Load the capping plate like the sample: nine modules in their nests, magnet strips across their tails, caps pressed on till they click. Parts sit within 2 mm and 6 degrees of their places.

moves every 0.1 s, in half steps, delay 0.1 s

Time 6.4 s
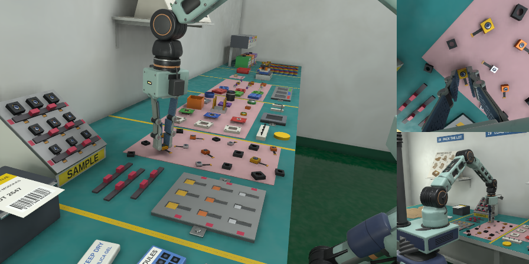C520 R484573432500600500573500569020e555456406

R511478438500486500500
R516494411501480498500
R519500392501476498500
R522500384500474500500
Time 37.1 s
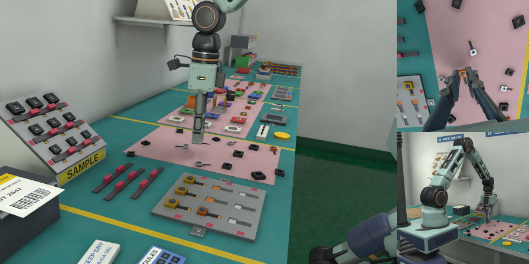C520 R507569424500600501515500599016e570440407

R515500372498512499500
R515502367498514499500
R515502372498512499500
R516504374498512499500
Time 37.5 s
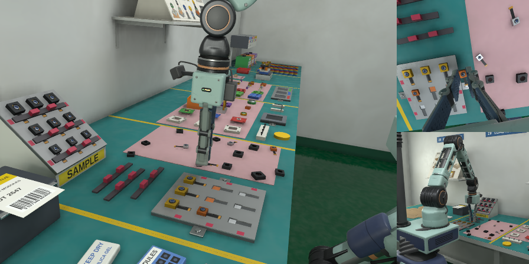C520 R510569396500600500525500597016e572437393

R511510395498510499500
R509516421498508499500
R505516453
R504512480
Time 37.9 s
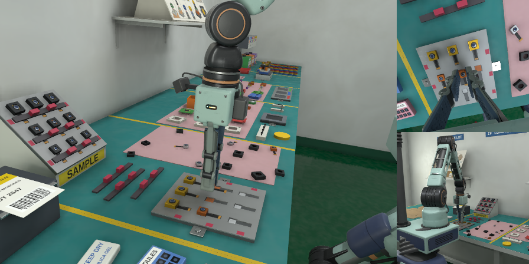C520 R512572379500600500531499595016e572438384

R500506496
R500502500
hold
R500500500
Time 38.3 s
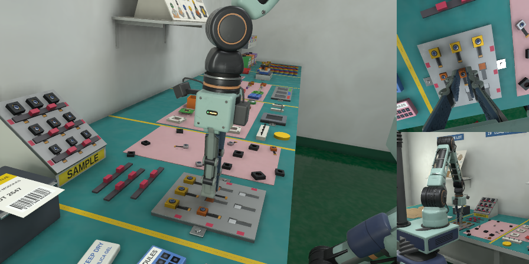C520 R512573378500600500531500595016e571438384

hold
R498508499
R500514500500502500500
R500514500
R500512500
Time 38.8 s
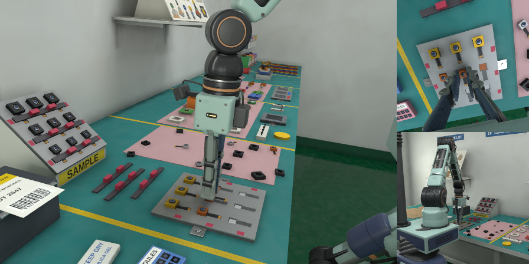C520 R512575378500600500531500595016e570439384

R500510500
R500508500
R500504500
R500502500
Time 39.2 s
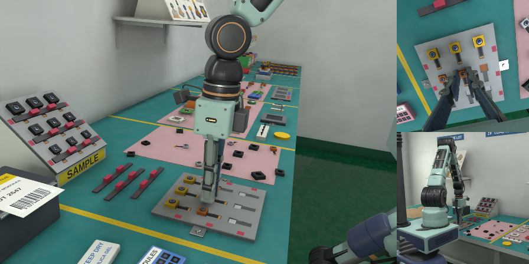C520 R512576378500600500531500595016e569439384

hold
R500500500
hold
hold
R500500500500500500511
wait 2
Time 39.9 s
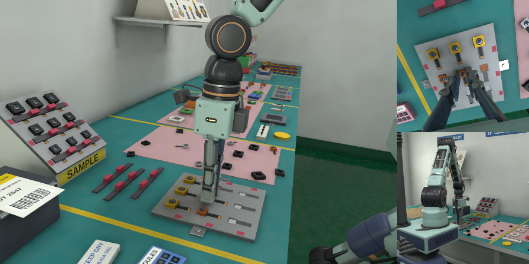C520 R512576378500600500531500595024e570439384

hold
R500492500
R500478500
R505468507500502500500
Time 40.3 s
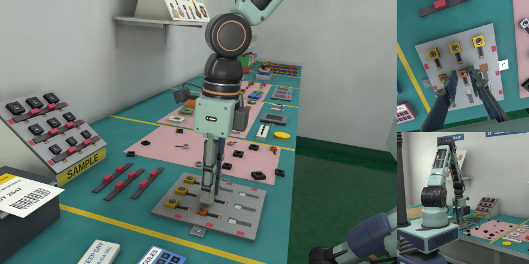C520 R512574378500600500531500595027e571438384

R511466517500508500500
R525474538500520500500
R541488563500534500500
R553498583500544500500
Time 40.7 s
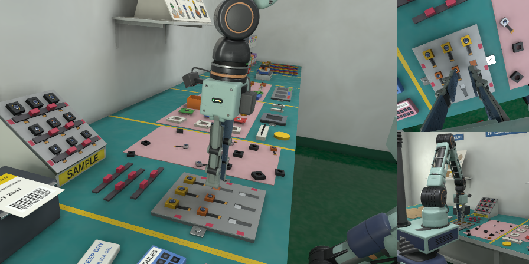C520 R518568386500600500545500589027e577433387

R560500591500548500500
R562500595501550498500
R566500597501552498500
R565500599501552498500
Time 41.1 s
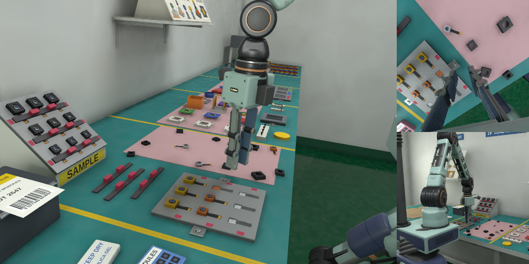C520 R531568406500600500575500566027e584429393

R564500596500550500500
R562500595500550500500
R564502596501550498500
R565502599501552498500
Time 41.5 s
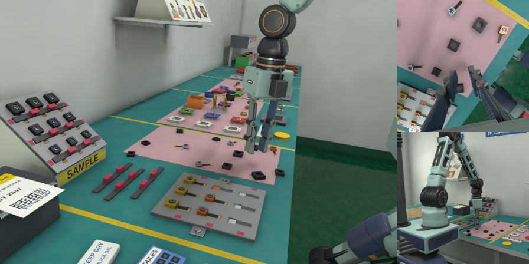C520 R546568427499600499594501533027e589427401

R562502595501550498500
R556506585503544499500
R547514569501536498500
R532518547501526498500
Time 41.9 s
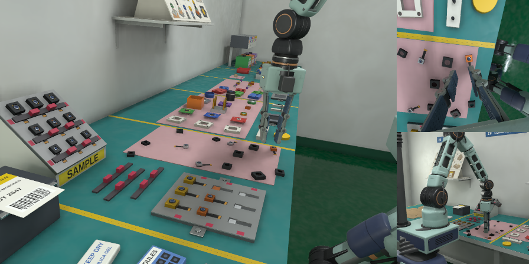C520 R558570445500600499600500499027e590427408

R516516525
R505510507503504499500
hold
R500500500
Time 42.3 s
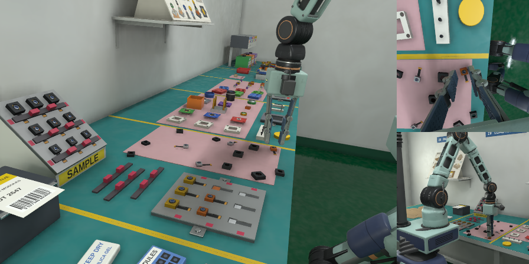C520 R560572448500600500600500493027e589428410

hold
hold
R499510497
R500520496
R502522496
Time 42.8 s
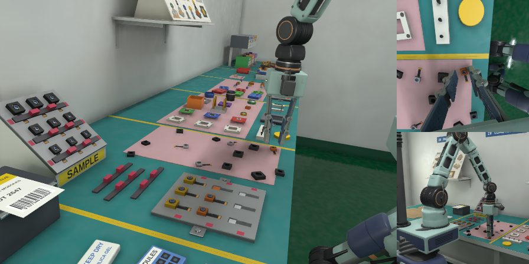C520 R560574448500600500600500494027e587429411

R501518498
hold
R500502500
R500500500
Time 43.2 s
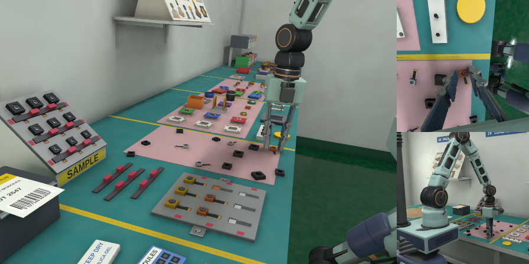C520 R560577448500600500600500493027e586430412

hold
R500500500500500500485
hold
hold
hold
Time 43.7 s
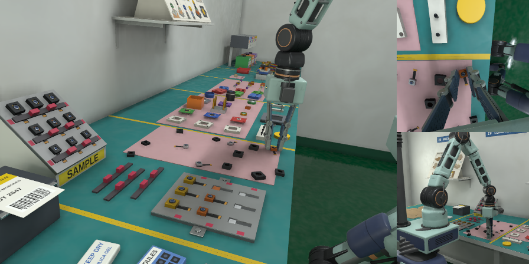C520 R560577448500600500600500493017e586430412

R500500500500500500493
hold
hold
R500500500500500500504
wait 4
R500486500
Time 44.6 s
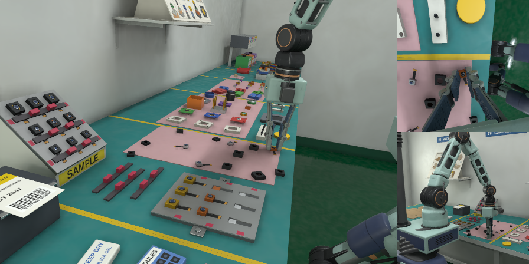C520 R560577448500600500600500493016e586430412

R498470499
R492464489500494500500
R480468473500484500500
R463480451498468499500
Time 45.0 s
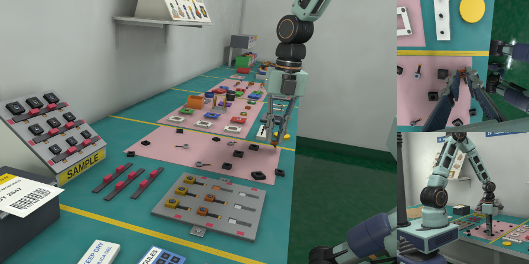C520 R558570445500600501600500499016e590427407

R447492430498454499500
R436500413500446500500
R431502408500442500500
R429500405499440502500
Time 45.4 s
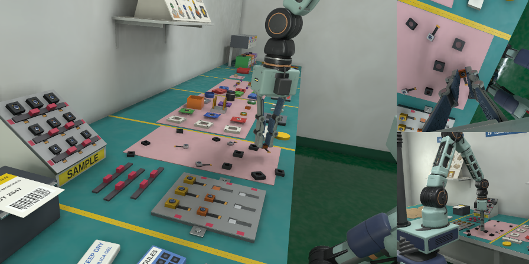C520 R545569428501600501593499537016e588427401

R430500406499440502500
R430500406499440502500
R429500405497440501500
R430500406498440499500
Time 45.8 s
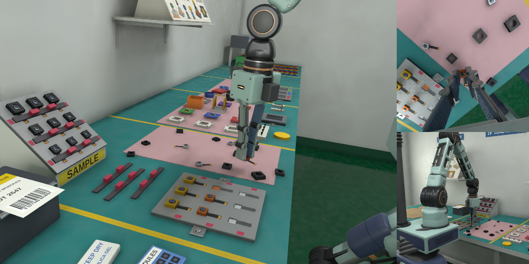C520 R530569407500600500567500574016e582430395

R435502410500442500500e466520470
R443510424499452502500e467522473
R454516441499462502500
R475518466499478502500
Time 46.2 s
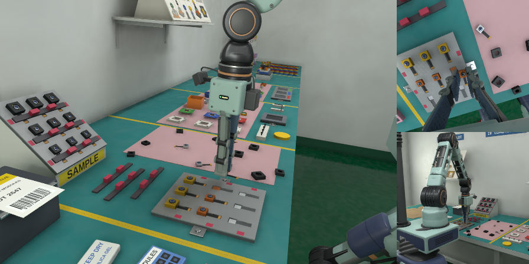C520 R517571391501600501535499594016e575435389

R490512485499490502500
R497506496
hold
hold
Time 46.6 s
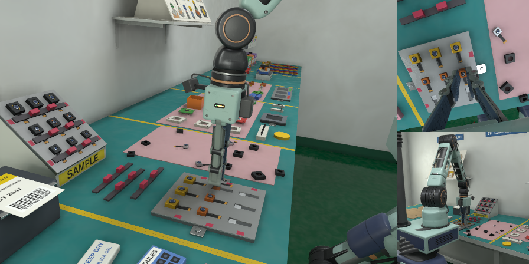C520 R516573389500600500531500595016e573436389

hold
R500508500
R500516500
R500514500
R503510499
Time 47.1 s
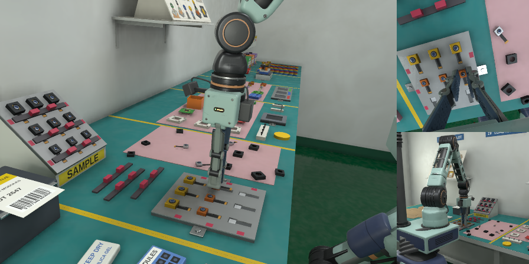C520 R516575389500600500531500595016e572437389

R503508499
R500508500
hold
R498502499
hold
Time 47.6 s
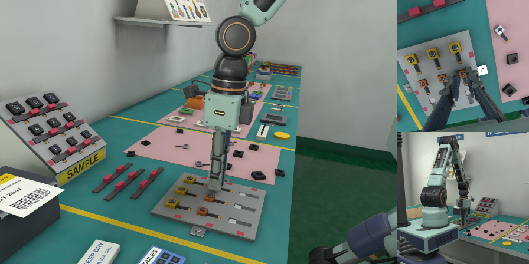C520 R516576389500600500531500595016e571437388

hold
hold
R500500500500502500510
R500500500500502500508
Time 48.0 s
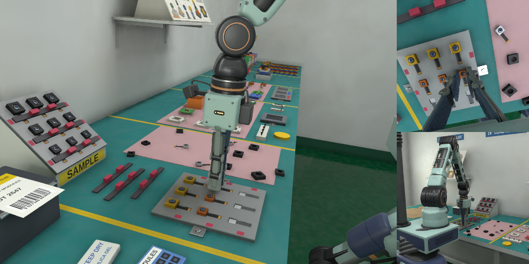C520 R516576389500600500532500595019e571437388

R499500502500500500500
hold
R500492500
R501478498
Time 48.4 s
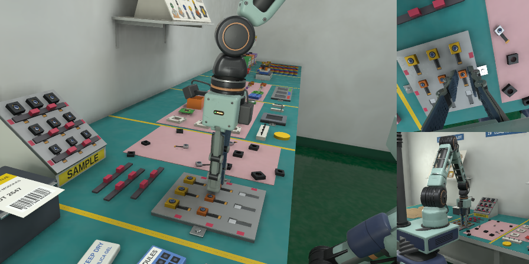C520 R516575389500600500532500595024e572437388

R499468506500496500500
R495466518500490500500
R487474536500480500500
R481488556500468500500
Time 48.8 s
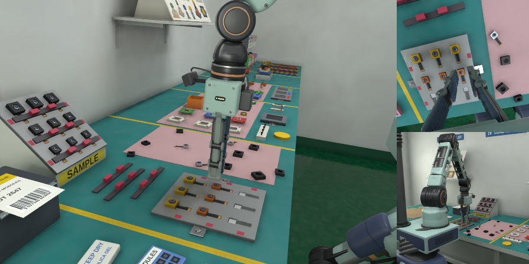C520 R515569393500600500524500597024e575434391

R476498574500458500500
R472502585500452500500
R474508582500454500500
R478514566500462500500
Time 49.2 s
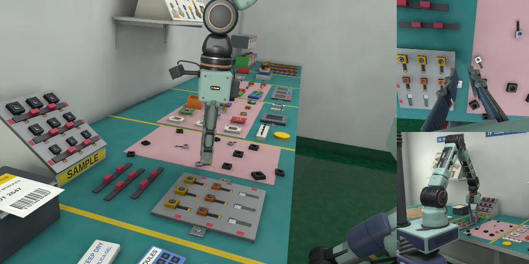C520 R509569410500600499491501600024e572438402

R486516543502474501500
R492514523502486501500
R496510507
hold
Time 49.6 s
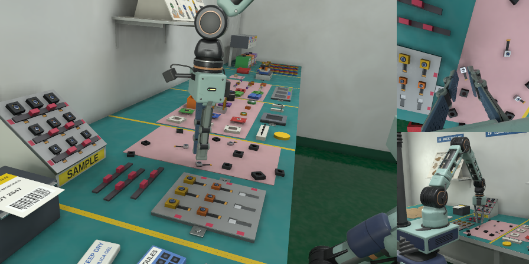C520 R507572416500600500478500598024e569440407

hold
hold
R500512500
R500522500500498500500
R500524500
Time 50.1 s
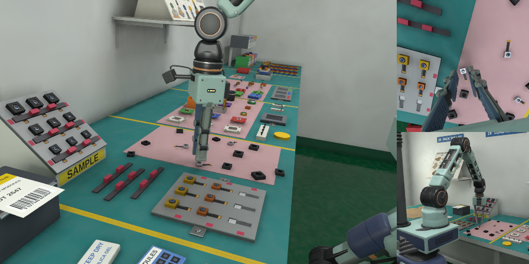C520 R507574416500600500478500598024e568442407

R500518500
R500510500
hold
hold
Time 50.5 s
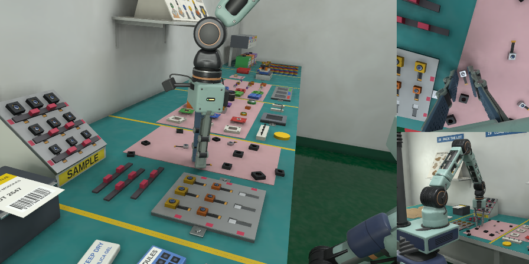C520 R507577416500600500477500597024e567443407

R500500500500500500485
hold
hold
hold
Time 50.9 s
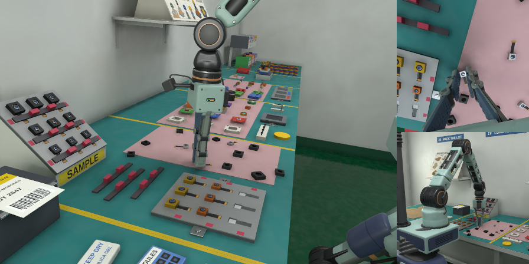C520 R507577416500600500477500597014e567443407

hold
hold
R500484500500500500495
R501470498500502500500
R505462487500504500500
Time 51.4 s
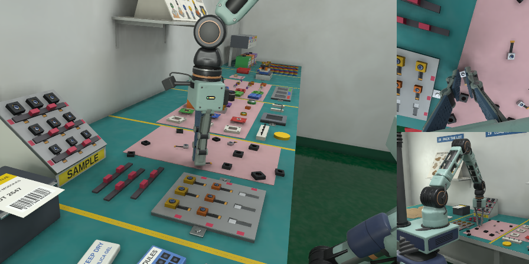C520 R507574416500600500478500598013e569441407

R508466473500508500500
R513480446500516500500
R521494423500522500500
R525500407501526498500
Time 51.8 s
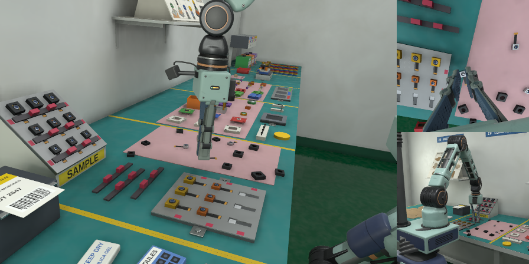C520 R510569405499600500489500599013e573437400

R528500397499530497500
R527500394498530499500
R528500397498528499500
R529502395498530499500
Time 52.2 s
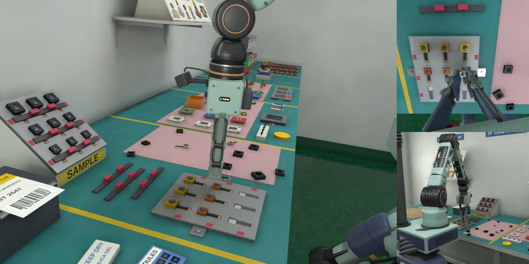C520 R516569382500600500511500599013e575434387

R528504402498528499500
R522510417500524500500
R517516434500520500500
R511518463498512499500
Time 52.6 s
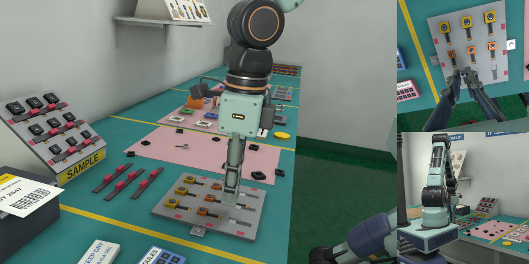C520 R521571364500600501529499596013e577435377

R504512484
R500506496
hold
hold
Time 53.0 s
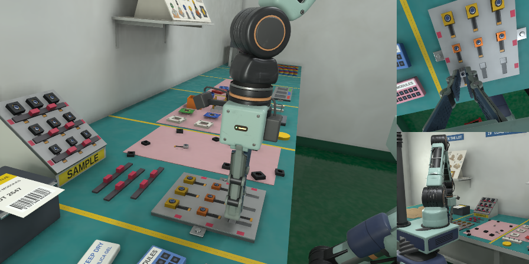C520 R522573362501600500531500595013e576436376

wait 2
R499508502
R499516502500502500500
R499514502
R499510502
